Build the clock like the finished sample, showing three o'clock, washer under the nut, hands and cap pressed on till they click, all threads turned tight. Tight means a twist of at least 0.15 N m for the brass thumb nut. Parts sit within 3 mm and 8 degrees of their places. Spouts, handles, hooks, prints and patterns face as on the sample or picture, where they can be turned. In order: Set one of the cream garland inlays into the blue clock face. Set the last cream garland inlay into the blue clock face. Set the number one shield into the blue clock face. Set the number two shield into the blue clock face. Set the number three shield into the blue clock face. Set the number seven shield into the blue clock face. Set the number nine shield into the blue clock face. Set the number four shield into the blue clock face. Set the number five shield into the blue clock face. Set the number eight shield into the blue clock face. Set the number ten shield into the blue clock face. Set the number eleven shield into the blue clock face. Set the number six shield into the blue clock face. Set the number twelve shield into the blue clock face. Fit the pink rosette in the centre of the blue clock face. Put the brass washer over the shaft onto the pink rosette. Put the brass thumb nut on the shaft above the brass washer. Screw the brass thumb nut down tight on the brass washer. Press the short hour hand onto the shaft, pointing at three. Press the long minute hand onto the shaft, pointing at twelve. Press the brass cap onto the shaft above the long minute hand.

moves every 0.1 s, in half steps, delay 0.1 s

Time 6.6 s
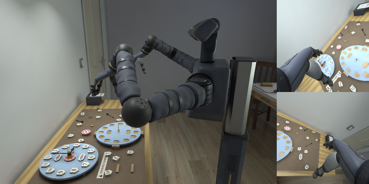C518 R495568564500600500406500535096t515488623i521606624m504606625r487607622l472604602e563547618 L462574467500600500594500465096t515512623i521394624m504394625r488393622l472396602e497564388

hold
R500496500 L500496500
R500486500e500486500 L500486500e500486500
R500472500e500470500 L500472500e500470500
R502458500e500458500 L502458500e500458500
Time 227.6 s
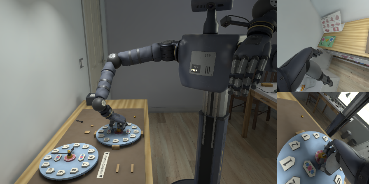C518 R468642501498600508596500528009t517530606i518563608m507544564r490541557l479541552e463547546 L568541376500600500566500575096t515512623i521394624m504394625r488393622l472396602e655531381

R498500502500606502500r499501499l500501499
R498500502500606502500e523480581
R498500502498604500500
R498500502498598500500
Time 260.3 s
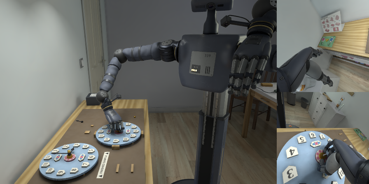C518 R468643502506600505567500426015t517526606i518567608m507545563r490543556l478542551e470544571 L568540376500600500566500575096t515512623i521394624m504394625r488393622l472396602e655531381

R503502496500402500500m500499506r500498506l501498505
R502500498502398500500m500500506r500499505l500498504e475516419
R504500501502396500500i500500499m500500506r500499503l501498504
R504498501502396500500m500499505r500498504l501498503
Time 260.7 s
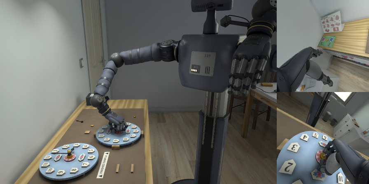C518 R468643502501600507599500490015t517526606i517568608m507544569r490541561l478540555e465548557 L568540376500600500566500575096t515512623i521394624m504394625r488393622l472396602e655531381

R504500501502398500500t501500500m500499504l501499503
R504500501500406500500t501504500i501496500r500500504l500500504e491500444
R502500502500428500500t501505500
R502500502502452500500t500502500i500495500
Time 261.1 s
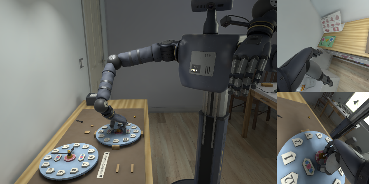C518 R468643502496600506582500557012t517527606i518566608m507543574r490540565l479538559e463549544 L568540376500600500566500575096t515512623i521394624m504394625r488393622l472396602e655531381

R502500500502476500500t499498500i500495500
R502500500t500500499i500498499l500501500
Rt500506497i501495497m500500498r500500498l501501498
Rt500510496i501493496m500500497r500500497
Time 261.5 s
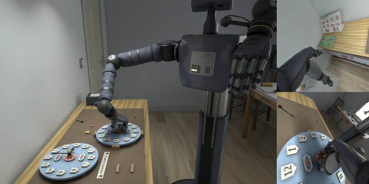C518 R469643502495600506572500570011t518527606i518562608m507543574r490540566l478539560e462549541 L568540376500600500566500575096t515512623i521394624m504394625r488393622l472396602e655531381

Rm500500497l501500497
R500500500500502500500t500506498i501494498m500500497r500500497
R500500500500508500500i501495498m500500497r500500497l501500497
R502500500500516500500t500504498m500500497r500500497
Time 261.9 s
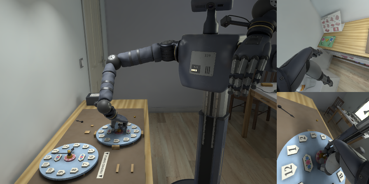C518 R468643502495600506572500569009t518529606i518563608m507544570r490540563l479539557e462549541 L568540376500600500566500575096t515512623i521394624m504394625r488393622l472396602e655531381

R500500500500528500500m500500497r500500497l500500498
R500500500500540500500t500505498m500500497r500500497l500500498
R500500500500548500500m500500497l500500498
R500500500500550500500i501494497m500500497r500501498l500501498
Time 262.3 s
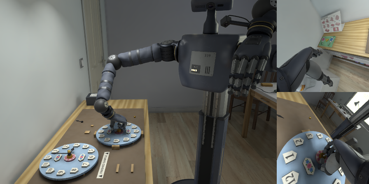C518 R468643502496600507587500550009t517530606i518563608m507544566r490540559l479539554e463550543 L568540376500600500566500575096t515512623i521394624m504394625r487393622l472396602e655531381

R500502500498548502500m500501498
R498500500500548502500t502506497i501493497r499501499l500501499e504494527
R498500500500550500500t503507497i501492497m500501499r499501499l500501499
R498500500500550500500t503508496i501491496
